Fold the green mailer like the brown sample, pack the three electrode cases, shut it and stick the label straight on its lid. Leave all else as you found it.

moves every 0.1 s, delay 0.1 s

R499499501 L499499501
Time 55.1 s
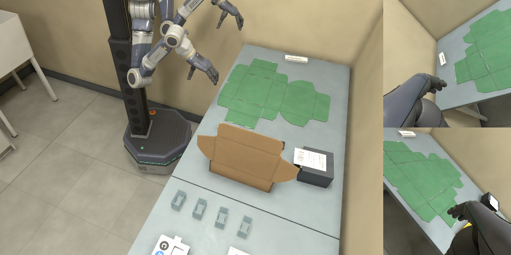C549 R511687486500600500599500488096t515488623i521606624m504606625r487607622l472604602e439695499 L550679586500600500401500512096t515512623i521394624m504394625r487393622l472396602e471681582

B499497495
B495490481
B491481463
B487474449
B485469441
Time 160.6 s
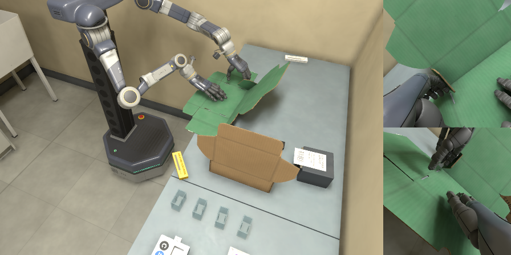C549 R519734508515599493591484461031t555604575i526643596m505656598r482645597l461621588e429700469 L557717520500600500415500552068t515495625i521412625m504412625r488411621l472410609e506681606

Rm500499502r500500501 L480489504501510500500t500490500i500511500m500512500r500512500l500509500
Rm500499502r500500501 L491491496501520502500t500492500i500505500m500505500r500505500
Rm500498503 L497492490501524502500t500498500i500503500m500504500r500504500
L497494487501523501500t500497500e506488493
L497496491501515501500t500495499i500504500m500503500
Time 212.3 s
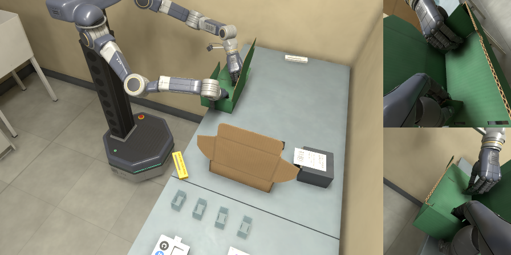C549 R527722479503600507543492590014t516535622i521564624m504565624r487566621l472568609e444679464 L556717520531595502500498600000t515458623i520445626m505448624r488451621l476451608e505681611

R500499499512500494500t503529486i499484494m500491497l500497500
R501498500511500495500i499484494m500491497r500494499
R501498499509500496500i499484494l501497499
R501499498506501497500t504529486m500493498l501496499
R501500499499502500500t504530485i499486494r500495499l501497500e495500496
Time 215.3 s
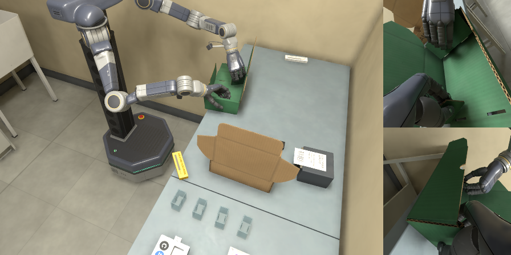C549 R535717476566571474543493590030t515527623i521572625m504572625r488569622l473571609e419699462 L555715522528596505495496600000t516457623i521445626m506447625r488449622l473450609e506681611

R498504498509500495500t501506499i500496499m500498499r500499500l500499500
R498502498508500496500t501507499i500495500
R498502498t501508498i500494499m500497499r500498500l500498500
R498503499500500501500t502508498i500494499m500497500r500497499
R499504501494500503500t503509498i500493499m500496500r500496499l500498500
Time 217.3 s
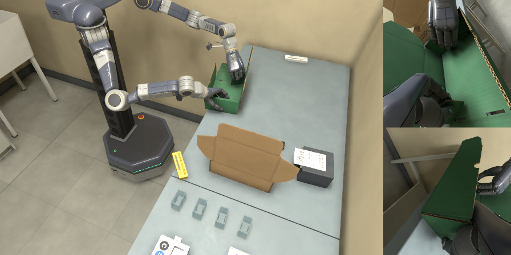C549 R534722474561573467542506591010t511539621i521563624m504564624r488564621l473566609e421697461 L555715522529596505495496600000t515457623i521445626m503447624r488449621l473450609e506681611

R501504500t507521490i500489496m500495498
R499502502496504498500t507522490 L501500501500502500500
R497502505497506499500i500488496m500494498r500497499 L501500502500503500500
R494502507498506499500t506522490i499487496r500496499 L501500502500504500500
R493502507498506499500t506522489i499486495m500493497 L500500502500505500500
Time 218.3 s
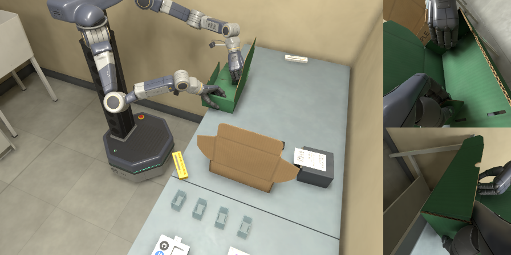C549 R530721477556572458553508584007t512541621i521563624m504564624r488564621l473566609e417701463 L556715522529596501508496600000t515457623i521445626m503447624r488450621l473450609e506680611

Rr500494498 L495500513497507487500
L496500513496510487500
Rt507525487 L498500512496514490500
R499502499499502500500 L501500511496515491500m502511494r501508496
L502501509496514492500t502473486i499517492m501509495r500506497
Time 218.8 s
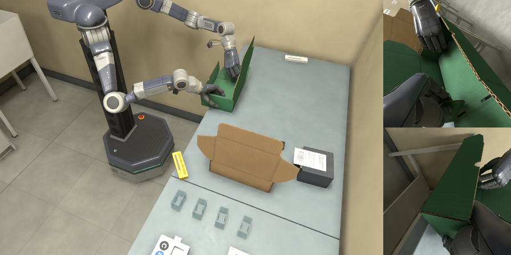C549 R529721478556571457554508584006t511542620i520563624m504564624r487564621l473566609e416702464 L555715527546588488527499596000t515457623i521445625m503447624r488448622l472449609e502685620

L501501506497508495500t500490496i500506498m500503498r500502499
Lt500501500i500499500m499500500r500499500l500499500
L500500501t500501500i499497500m499498500r501498500l500498500
Lt500502500i499496500m499497500r500497500l501497500
Lt500503499i500495500m500496499r500496500l500497500
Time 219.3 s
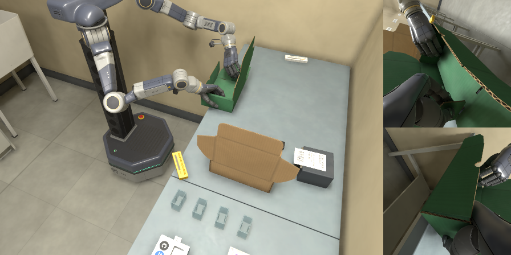C549 R529721478556571457554508584006t512542621i520563624m504564624r487564621l473566609e416702464 L556715529550585480537500593001t515460624i521443625m503444625r488446623l472447609e500688623

Lt500512500i500491500m500490500r501488499l500486500
Lt500511501m501491501r500489499l500489500
Ll500492500
Ll501495500
Lt500504500i500497500m500497500r500497500l500494500
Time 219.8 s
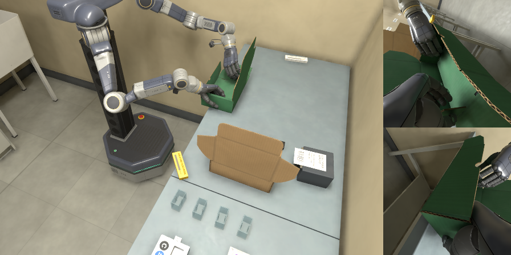C549 R529721478555571456555509583006t512542621i520563624m504564624r487564621l473566609e416702464 L556715529550585480537500593023t515472624i521434625m504434625r488433622l472435610e500688623

Rt506525487r501494498 L499496500t500509500i500492500m500491500r500492500l500490500
L499490500t500503500i500497500m500497500r500497500l500496500
L499473500t500506500i500494500m500494500r500494500l500494500e509485500
L499461500500499501500i500497500m500497500r500497500e513478499
L497471499501492509500t500512500i500488500m500488500r500489500l500489500
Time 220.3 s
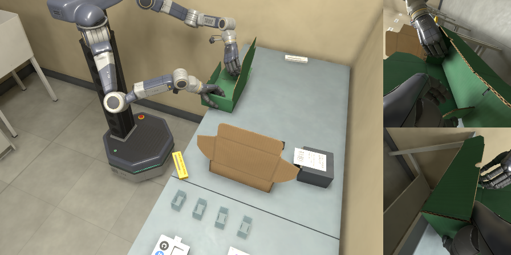C549 R529721478555571456555509583006t512542621i520563624m504564624r488564621l473566609e416702464 L556707529550585481537500593037t515479624i521427625m504427625r488426622l472425610e502685623

L494489497501486518500t500516500i500485500m500484500r500486500l500485499
L492498495501483521500i500487500m500487500r500487500
L490499492502483521500
L489498491502483521500
L487500490502483520500
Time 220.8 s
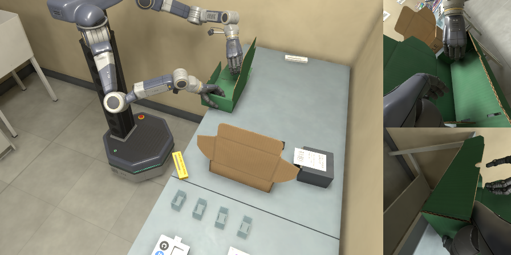C549 R529721478555571456555509583006t512542621i520563624m504564624r488563621l473566609e416702464 L551702526522597492508506599069t515495624i521411626m504411626r488411622l472409609e506678619

L485508486504487516500
L484517483507493511500e503494480
L487531484508498506500e501498481
Rt505524487 L491540488507501502500
L494536494505501500500
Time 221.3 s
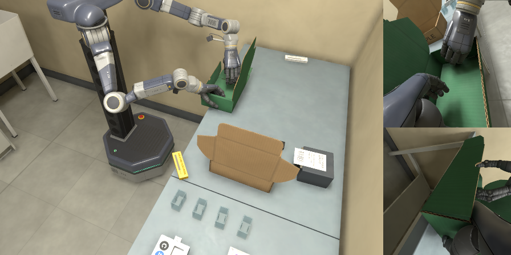C549 R529721478555571456555509583006t512542621i520563624m504564624r488563621l473566609e416702464 L544713519499600504492496600070t515496624i521411625m504411626r488410622l472409609e508676609

L498526499
L499522501
L499520501
L499519502
Lm500497501
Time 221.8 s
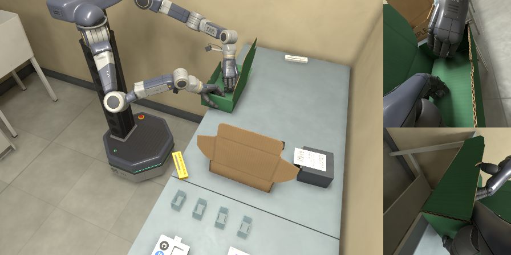C549 R529721478554572456555509583006t511542621i520563624m504564624r488564621l473566609e417702464 L543722517500600503492497600068t515496624i521412625m504413625r488410622l472409609e506681607

L499518503i500497500m500496501
R500502500
Lm500495501
R501504500 Li500496501m500494502
R502506499
R502509499 Lm500494502
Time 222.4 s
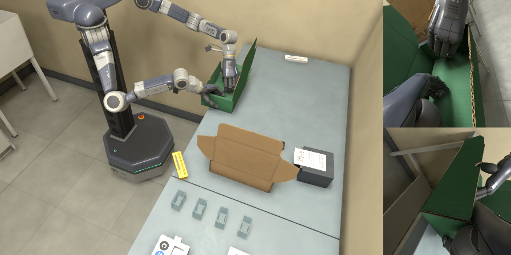C549 R529721478554572456555509583006t511542621i520562624m504564624r488563621l473566609e417701464 L543723517500600502492498600068t515496624i521412625m504413624r488410622l472409609e505682607

R501512499t504524487 Li500496500m500494501
R501515499 Li500496500m500493501
R501518499t508527485r500496499e494505503 Li500496500
R501520499
R501521499 Lm500494502
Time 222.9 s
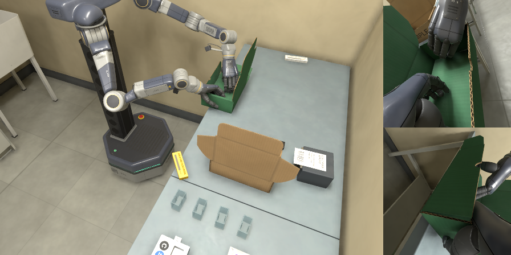C549 R529722478554572457556508583006t511541621i520562624m504563624r488563621l473566609e417701464 L543722518501600502492498600070t515496624i521411625m504411625r488410622l472409609e505682607

R501522499 Lm500494502
hold
hold
R502512499t504514494i500493498m500497499r500498499 Lm501493502
R502504499t501500500i500499500m500499500r500499500
R502502499t500498500i500501500m500501500r500501500l500502500
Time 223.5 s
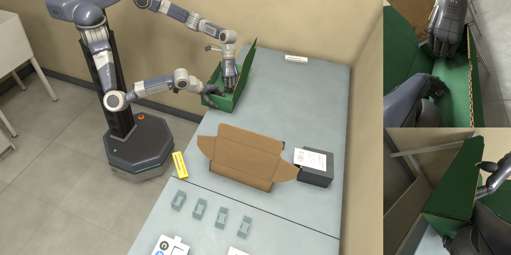C549 R529722478553573457555509583007t511541621i520563624m504564624r487564621l473566609e418700463 L543722518501600502492498600069t515496624i521411625m504412625r488410622l472409609e505682608

R503502499t500501500l500501500 Li500495500
R507499497500497498500t500500499i500500499m500501499r500502500l500502500 Lm500491502
R512495496501494497500t500499500i500501500m500502500r500503500l500503500
R516492495501493497500t499498499i500503500m500504500r500504500l500504500 Lm500491502
R515492496502493498500t499499499
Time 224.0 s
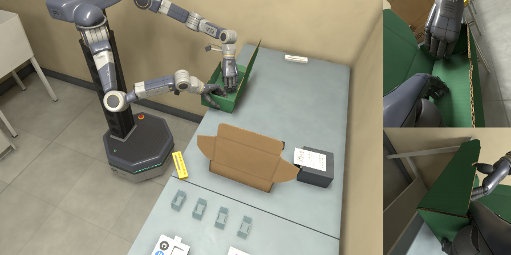C549 R532720478559571462550506587016t511535622i520567624m504567624r487567621l473569609e418700462 L543722518501600502492498600069t515496624i521411625m504412625r488410622l472409609e505682608

R510495497m500499500l500502500
R504499499501498499500t504494502i501503500m500497501r500496500l500496500
R502501500505499497500t504493503i501503501 Li499495500m499490502
R501503499510500495500m500497501r500495500l500495500
R500504497511501494500t501504500i500498500m501499500r500499500l500499500
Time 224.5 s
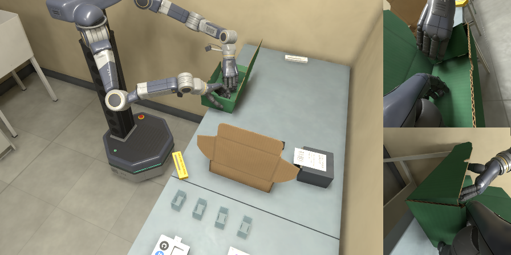C549 R536718478564571470544497590028t514526624i521572625m503567625r487565621l473567609e421698462 L543722518501600502492498600069t515496624i521411626m504412625r488410622l472409609e505682608

R499503494510501495500t502522493i500489497m501495498
R498502494509500496500t504535485i499482495m501491496 Lm500490502
R499502495508500496500t505534483i499482494m500488495
Rt505530485i499486495m500487495r501492498l500499500 Lm500489502
R500501500499499500500i500488496m500488495r501491497l500498500 Li499494499
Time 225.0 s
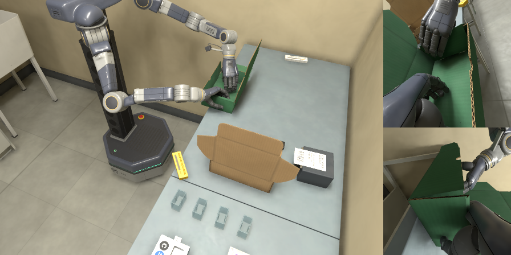C549 R535719476569570481545479587008t514538621i520560623m504562624r487565622l473567609e416703465 L543722517500600502492498600069t515496624i521411626m504412625r488410622l472409609e505682608

R500503500494499502500t506529486m500488496 Lm499488502
R500506501491499504500t506530485i500490497l500498500e503493493
R501510502489499505500i500489497m501488496l500498500
R501515502489499506500t505530485i499488496m501487495 Lm499487502
R501521503490500506500l500498500 Li501500500
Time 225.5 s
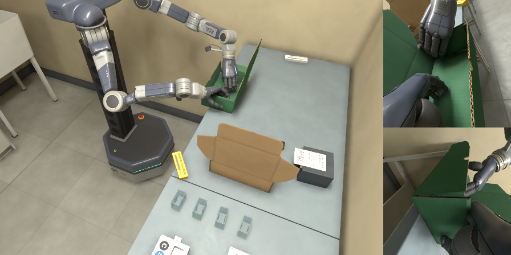C549 R535719475565570471545495589004t515540621i521559623m504560624r488561620l473564609e418699462 L543723517501600502492498600071t515496624i520407625m504412625r488410622l472409609e505682608

R501526502491500506500t505531483i499487494m500490496r500498500 Lm500487502
R501530502494500505500i500487495 Li501502501m500487503
R501533501497499504500 Li501503501
R502533501498499503500r500498500l500498500 Li501504501
Li501505500
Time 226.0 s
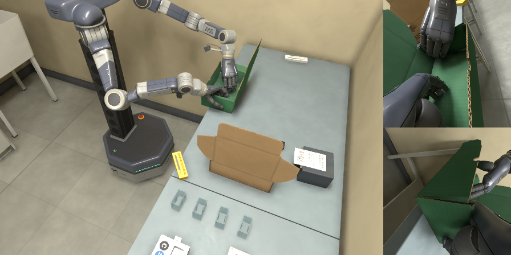C549 R535720476561570463546507589003t511540621i519558623m503558624r488559620l473563609e421697461 L543722518502600502491498600072t515496624i521407625m503410625r488410622l472409609e505682607

R502532500 Li501505500
Rr500497499l500499500 Li500505500m501488502
hold
Li500504500m502488502
R502531500499498501500l500499500 Li500504501m502488503
R503528499502498499500
R503525499506498496500
